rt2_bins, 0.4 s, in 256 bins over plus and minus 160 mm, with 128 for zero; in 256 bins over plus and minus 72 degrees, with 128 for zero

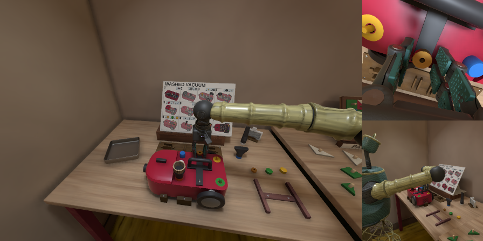R 610 95 154, 0 0 -100, -26 97 0, 38. Base. Camera 135 29 624, 81 28 -52, 33 -94 0

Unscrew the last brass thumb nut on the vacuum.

0 127 128 128 128 128 49 169 128 128 128
